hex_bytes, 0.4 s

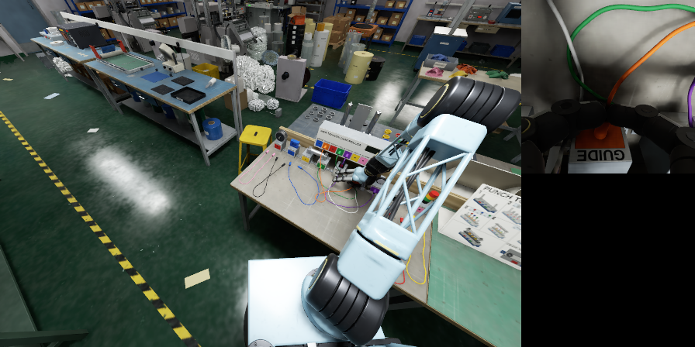R 573 860 645, 0 97 24, -87 -12 47, 0, tips 0 -14 158, 30 113 166, 0 9 160, -30 113 166. Base. Camera 902, 0 76 65, 100 0 0

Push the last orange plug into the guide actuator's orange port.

84280A7FB800800800F568007A480E80087979E80088E82080087B79E800800800
